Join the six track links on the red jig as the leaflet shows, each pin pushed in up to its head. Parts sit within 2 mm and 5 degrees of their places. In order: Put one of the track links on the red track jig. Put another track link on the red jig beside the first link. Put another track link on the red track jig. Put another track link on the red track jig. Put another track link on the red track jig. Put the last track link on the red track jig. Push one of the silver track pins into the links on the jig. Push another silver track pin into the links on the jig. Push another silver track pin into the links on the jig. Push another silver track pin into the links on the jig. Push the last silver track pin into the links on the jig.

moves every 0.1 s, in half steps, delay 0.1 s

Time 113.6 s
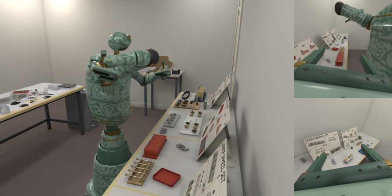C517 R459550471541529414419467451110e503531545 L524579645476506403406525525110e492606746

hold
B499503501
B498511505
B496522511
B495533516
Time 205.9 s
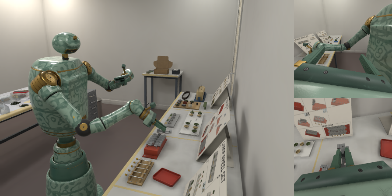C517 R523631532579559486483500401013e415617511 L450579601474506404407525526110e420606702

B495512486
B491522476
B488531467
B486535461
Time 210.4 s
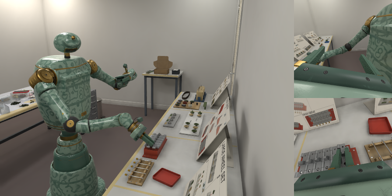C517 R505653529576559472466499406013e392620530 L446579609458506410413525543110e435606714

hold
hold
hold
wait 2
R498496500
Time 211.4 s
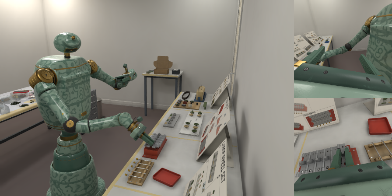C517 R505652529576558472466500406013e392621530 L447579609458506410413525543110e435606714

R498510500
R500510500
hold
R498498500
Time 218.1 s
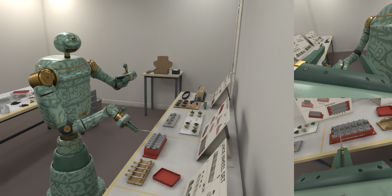C517 R482650572580553470465499406008e376635552 L447579609458506410413525543110e435606714

hold
R500500500
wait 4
R500502500
R500506500
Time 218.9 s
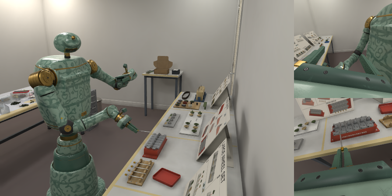C517 R482652573580553471466500406008e376635553 L447579609458506410413525543110e435606714

R502508500
R502510498
R502510498
R502512498
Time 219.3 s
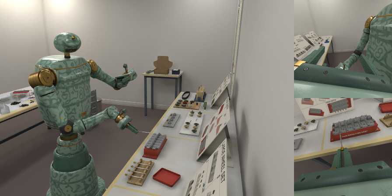C517 R482654573580553471466500406008e376634553 L446579609458506410413525543110e435606714

R502510500
R502510500500502498500
R502510498
R502512498
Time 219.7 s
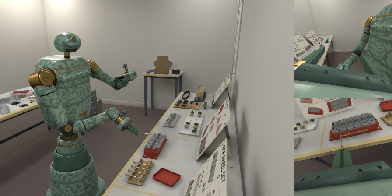C517 R483656573580552470465500406008e377634553 L447579609458506410413525543110e435606714

R502510498
R505506497
R509500496
R509498496
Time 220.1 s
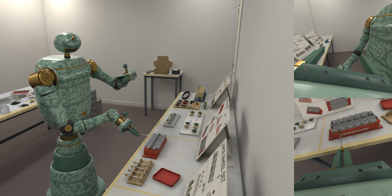C517 R484658573580552470465500406008e377634552 L446579609458506410413525543110e435606714

R509498496
R509498498
hold
hold
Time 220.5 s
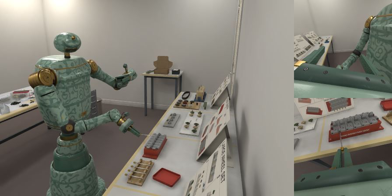C517 R486658572580552470465500406008e379633552 L446579609458506410413525543110e435606714

R498500500
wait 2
R507500497
R515498495
R529498490
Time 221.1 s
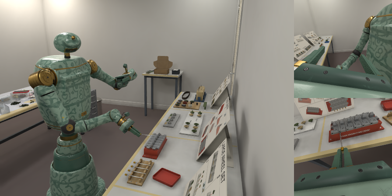C517 R486658572580552470465500406008e380633552 L446579609458506410413525543110e435606714

R538498485
R545498483
R547496481
R545496481
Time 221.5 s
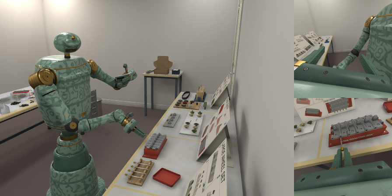C517 R494658569580552470465500406008e386630552 L446579609458506410413525543110e435606714

R540496484
R531498488
R520498492
R511500496
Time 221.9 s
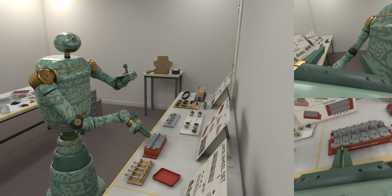C517 R503658566580552470465500406008e393625552 L447579609458506410413525543110e435606714

R507498497
hold
R505498497500500498500
hold
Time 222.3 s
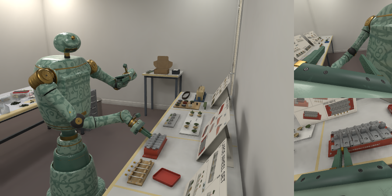C517 R504658566580552470465500406008e394624552 L446579609458506410413525543110e435606714

hold
R502498498500500500510
R500500500500500500512
hold
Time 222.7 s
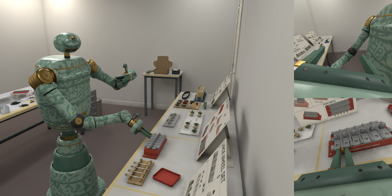C517 R504658566580552470465500406018e394624552 L446579609458506410413525543110e435606714

R498498500
R496494501
R489492502
R480486500
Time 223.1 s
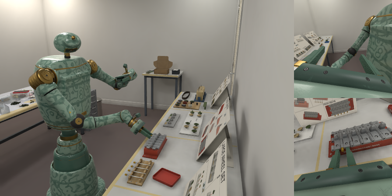C517 R504658566580552470465500406020e394624552 L447579609458506410413525543110e435606714

R469480491
R464476468498500500500
R465474442498500500516
R465478413500500500500
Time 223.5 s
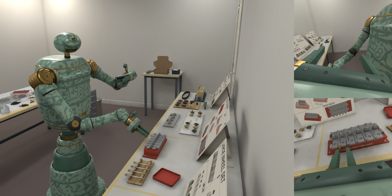C517 R498654563580552470465500406020e389628548 L446579609458506410413525543110e435606714

R465484395
R465490386
R465494384
R465500384500498500500
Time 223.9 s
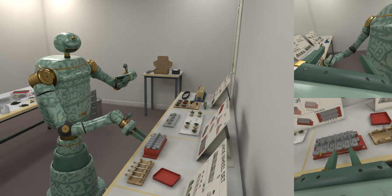C517 R492651543580552470465500406036e380629533 L446579609458506410413525543110e435606714

R467502385
R467506385e455478431
R466512389e458476438
R470518402500500502500e463476445
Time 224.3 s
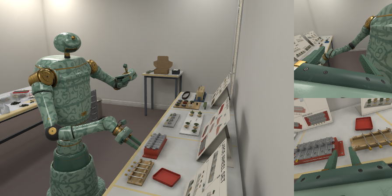C517 R485652519580553471466500406036e371625517 L447579609458506410413525543110e435606714

R473524413e471478455
R480522439
R487518463
R493510484
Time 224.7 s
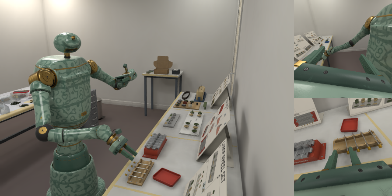C517 R480657501579554471466500406036e365621507 L447579609458506410413525543110e435606714

R499504496
hold
hold
hold
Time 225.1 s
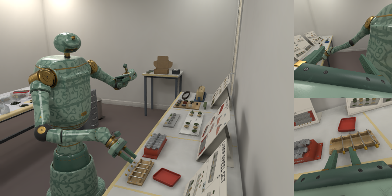C517 R479659499579554471466500406036e364621506 L447579609458506410413525543110e435606714

R498506500502500500483
R500512500
R500522498500500500500
R500524500
R498522500
